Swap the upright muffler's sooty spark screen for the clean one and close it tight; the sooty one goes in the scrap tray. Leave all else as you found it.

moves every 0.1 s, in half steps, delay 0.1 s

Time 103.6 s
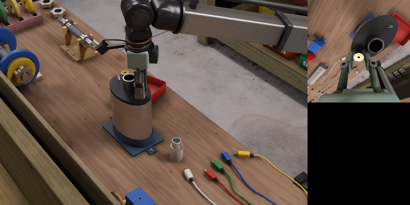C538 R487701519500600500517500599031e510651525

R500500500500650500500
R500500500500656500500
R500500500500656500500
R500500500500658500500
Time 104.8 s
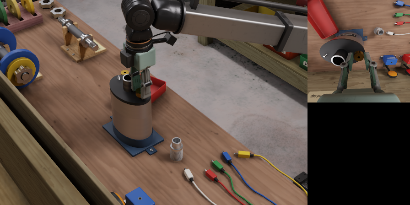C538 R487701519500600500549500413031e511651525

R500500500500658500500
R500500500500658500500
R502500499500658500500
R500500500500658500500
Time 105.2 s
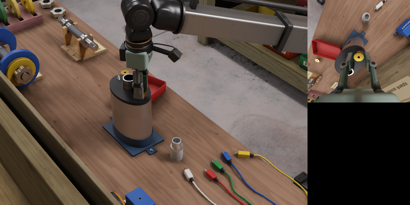C538 R487701519500600500468500405031e511651525

R500500500500656500500
R500500500500656500500
R500500500500656500500
R500500500500658500500
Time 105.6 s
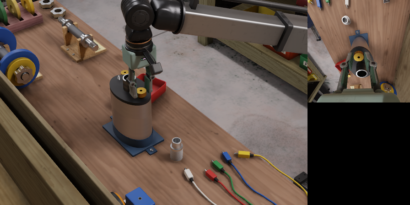C538 R487701519500600500408500460031e511651524

R500500500500658500500
R500500500500658500500
R500500500500658500500
R500500500500658500500
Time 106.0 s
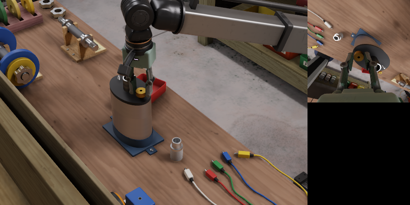C538 R487701519500600500409500541031e510651525

R500500500500632500500
R500500500500588500500
hold
hold
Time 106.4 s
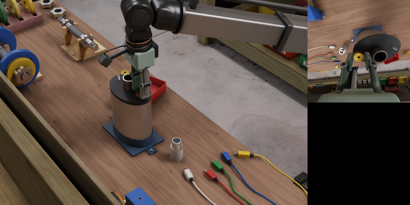C538 R487701519500600500453500588031e510651525

hold
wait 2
R500500500500500500492
hold
hold
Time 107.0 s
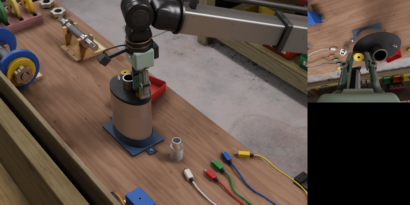C538 R487701519500600500457500590031e510651525

hold
hold
hold
R500500500500474500500
R500500500500430500500
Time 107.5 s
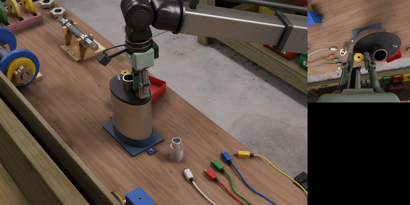C538 R487701519500600500457500590028e510651525

R500500500500388500500
R500500500500362500500
R500500500500350500500
R500500500500344500500
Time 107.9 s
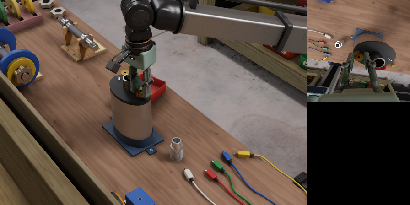C538 R487701519500600500416500554028e510651525

R500500500500342500500
R500500500500342500500
R500500500500342500500
R500500500500344500500
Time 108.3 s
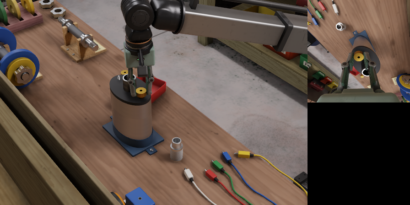C538 R487701519500600500401500484028e510651524

R500500500500344500500
R500500500500342500500
R500500500500342500500
R500500500500342500500
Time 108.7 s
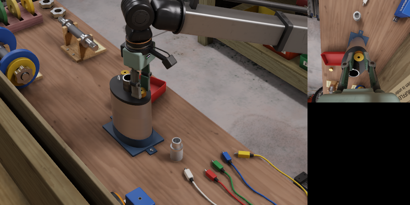C538 R487701519500600500454500411028e511651524

R500500500500342500500
R500500500500342500500
R500500500500342500500
R500500500500342500500
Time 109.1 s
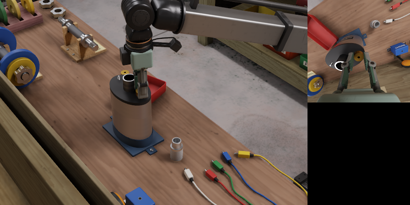C538 R487701519500600500536500407028e511651525

R500500500500344500500
R500500500500344500500
R500500500500342500500
R500500500500342500500
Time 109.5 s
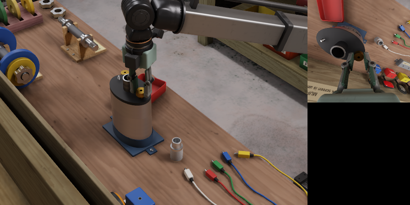C538 R487701519500600500593500463028e511651525

R500500500500342500500
R500500500500342500500
R500500500500342500500
R500500500500342500500
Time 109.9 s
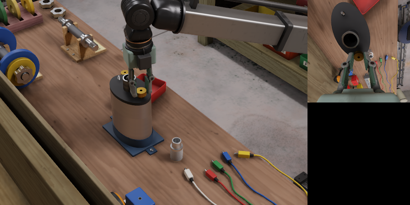C538 R487701519500600500589500545028e511651525

R500500500500344500500
R500498500500344500500
R500498500500368500500
R500498500500412500500
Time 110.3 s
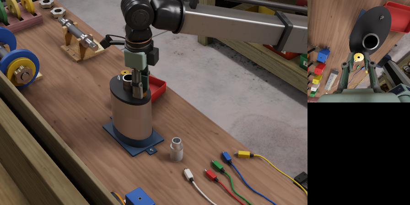C538 R487701519500600500527500596028e510651525

hold
R500500500
hold
hold
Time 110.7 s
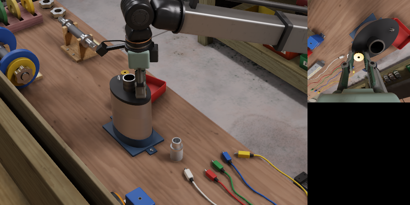C538 R487701519500600500499500600028e510651525

hold
R500500500500500500510
R500500500500500500504
R500502500500516500500
R500502500500548500500
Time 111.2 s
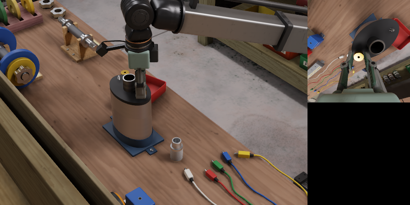C538 R487701519500600500499500600031e510651525

R500502500500560500500
R500500500500548500500
hold
hold
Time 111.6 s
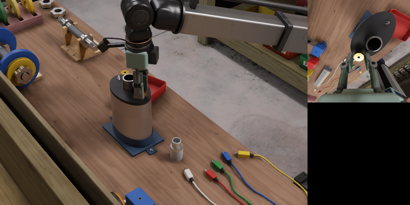C538 R487701519500600500523500597032e510651525

R500500500500504500500
hold
hold
hold
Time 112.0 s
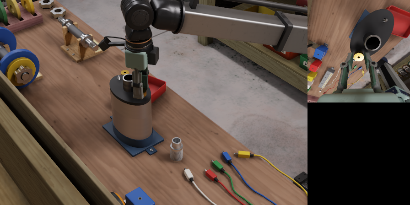C538 R487701519500600500528500596032e510651525

hold
hold
hold
R500502500
hold
hold
R500500500500500500491
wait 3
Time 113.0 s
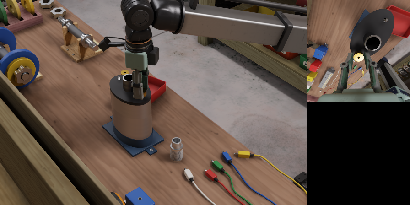C538 R487701519500600500528500596027e510651525

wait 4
R500500500500492500500
R500498500500476500500
R500496500500460500500
R500494500500452500500
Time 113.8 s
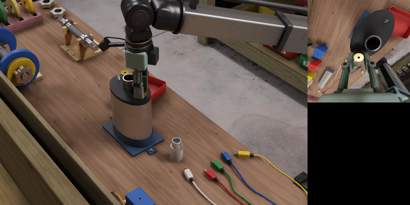C538 R487701519500600500524500597027e510651525

R500494500500456500500
hold
hold
hold
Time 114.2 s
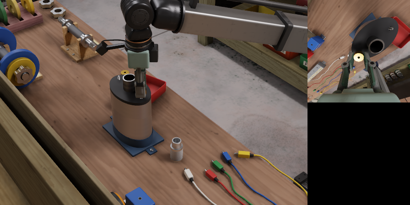C538 R487700519500600500503500600027e510651525

R500498500500498500500
hold
hold
R502486499500504500500
R503474495500510500500
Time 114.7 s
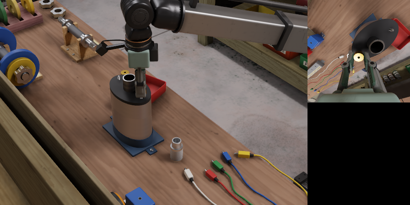C538 R487700519500600500499500600027e510650525

R507470481500524500500
R514476464500542500500
R520496446500566500500
R525514434500590500500
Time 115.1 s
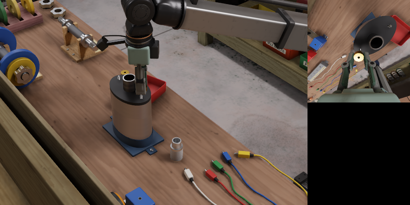C538 R488697518500600500506500600027e511647523

R527532430500608500500
R527544433500618500500
R523554438500622500500
R520558446500626500500
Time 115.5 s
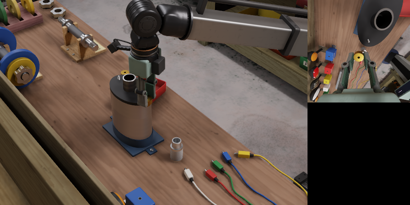C538 R491699508500600500550500587027e515650514

R516564455500626500500
R515568459500628500500
R513570466500628500500
R512572471500628500500
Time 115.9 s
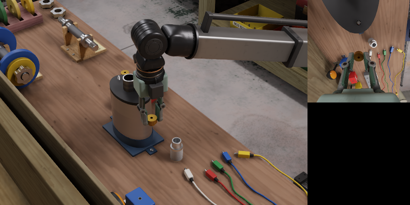C538 R495709499500600500596500529027e517659507

R511576475500628500500
R509578477500628500500
R507584481500628500500
R505590485500626500500
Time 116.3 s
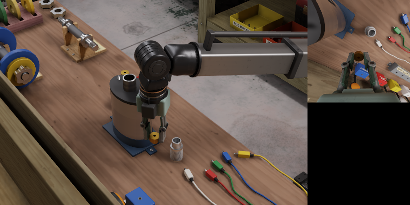C538 R496721495500600500593500463027e519669503

R505592490500618500500
R503592495500604500500
R502578496500574500500
R500564497500544500500
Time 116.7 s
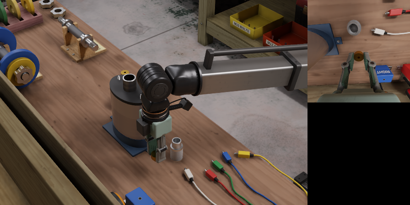C538 R497735493500600500552500415027e520682501

R500540500
hold
hold
R500502500500502500500
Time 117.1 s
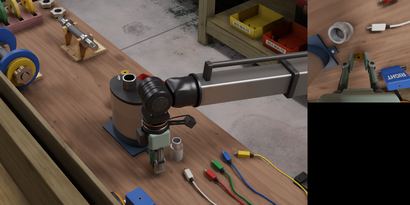C538 R497743492500600500535500406027e520689501

hold
hold
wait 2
R500502500
R500504500
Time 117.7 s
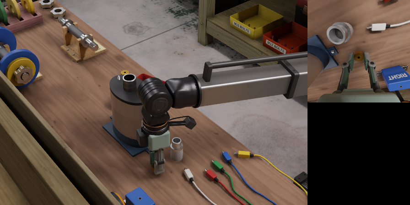C538 R497743492500600500534500406027e520689501

R500508500
R500510500
R500510500
R500512500
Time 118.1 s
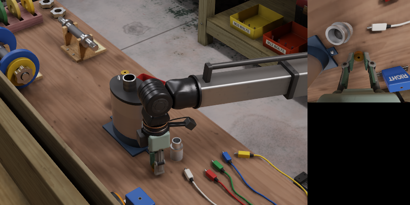C538 R497744492500600500534500406027e520690501

R500500500
hold
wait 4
R500500500500500500522
hold
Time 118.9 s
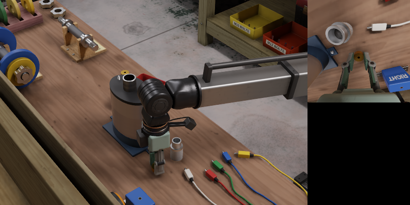C538 R497744492500600500534500406027e520690501

hold
hold
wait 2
R500492500
R500476500
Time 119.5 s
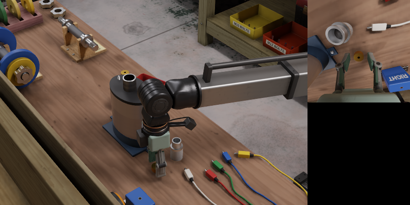C538 R497744492500600500534500406049e520690501

R500450500500498500500
R500420503500496500500
R498396507500492500500
R493376514500488500500
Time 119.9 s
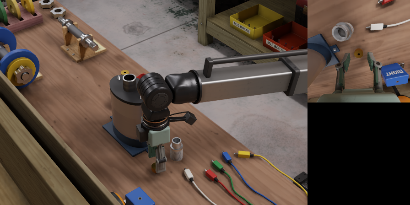C538 R497738492500600500535500406049e520685501

R490366522500484500500
R483362533500482500500
R479364544500482500500
R473370557500482500500
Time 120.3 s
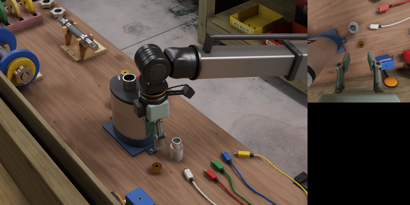C538 R496719495500600500542500409049e519667503

R466380571500480500500
R458394586500480500500
R451410600500482500500
R446432609500482500500
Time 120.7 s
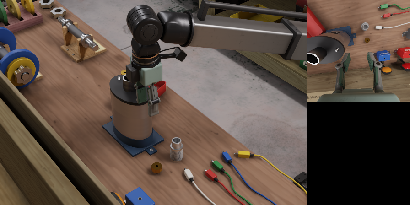C538 R491699505500600500551500414049e514650512

R445454612500484500500
R447480605500486500500
R458502586
R471518559500494500500
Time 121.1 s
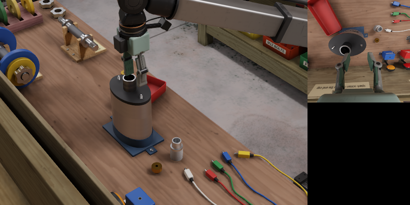C538 R483690522500600500558500419049e506641527

R483524533
hold
R497510505
hold
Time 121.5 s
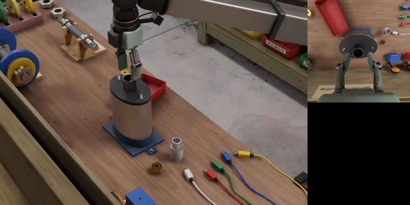C538 R479693530500600499560499420049e503644534

hold
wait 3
R500512500
R500524500500498500500
R501536502
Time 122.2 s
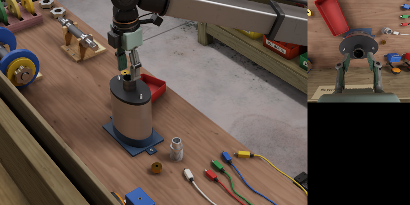C538 R479694530500600500560500420049e503644534

R500540500
R501540502
R500534500
R500524500
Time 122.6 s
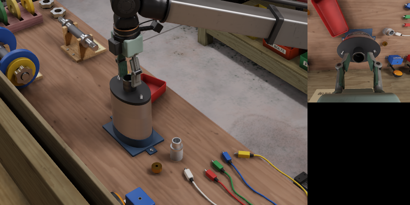C538 R479699530500600500561500421049e503650534

R500514500
hold
hold
hold
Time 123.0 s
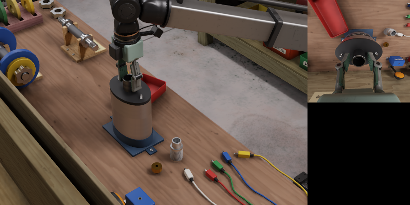C538 R479703530500600500561500421049e503652534

hold
R500500500500500500478
hold
hold
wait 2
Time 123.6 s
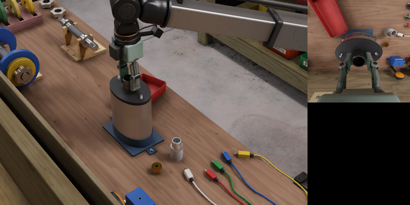C538 R479703530500600500561500421036e503652534

hold
R500494500
R500484500
R500472500
R500464500
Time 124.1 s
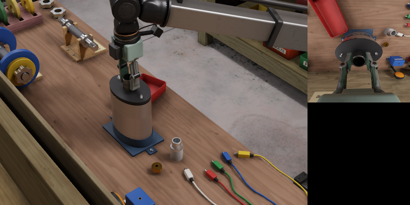C538 R479702530500600500561500421036e503652534

R504460502
R510452505
R530446514
R555444524
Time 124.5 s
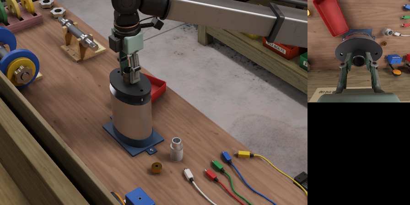C538 R480695530500600500561500421036e503647534

R578456536
R594476543
R600508546
R597544546
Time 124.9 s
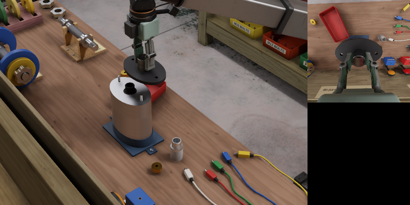C538 R491689535500600500561500421036e513641539

R585578541
R571604534
R556622526
R542632519
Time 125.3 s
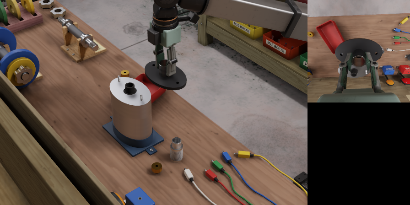C538 R505701541500600499561500421036e527650545

R531640515
R522642510
R516636507
R510626505
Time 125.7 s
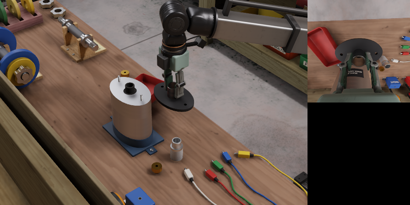C538 R510723544500600500561500421036e533669547

R505606503
R501582502
R503556500
hold
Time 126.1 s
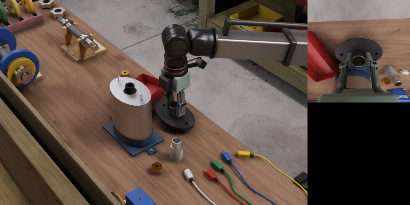C538 R510739544500600500561500421036e535685548

hold
R500502500
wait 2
R500500500
R500504500
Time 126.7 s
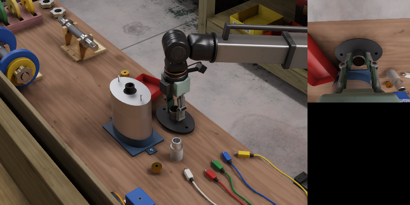C538 R511742544500600500561500421036e535688548

R500506500
R500508500
R500510500
R500510500
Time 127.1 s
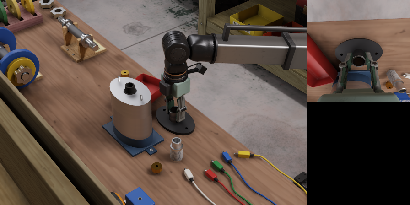C538 R511743544500600500561500421036e535689548

R500500500
hold
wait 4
R500500500500500500510
hold
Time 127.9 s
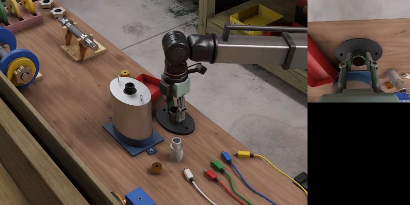C538 R511743544500600500561500421036e535689548

hold
hold
R500498500
R500484500
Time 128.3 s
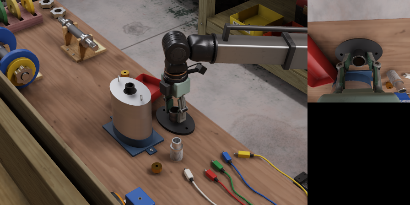C538 R511743544500600500561500421046e535689548

R500466500
R499438498
R496412498
R488390495
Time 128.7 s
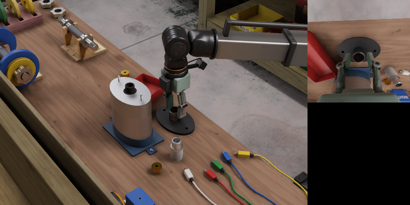C538 R510738544500600500561500421046e535685548

R477376488
R460372481
R447372474
R430382467500502500500
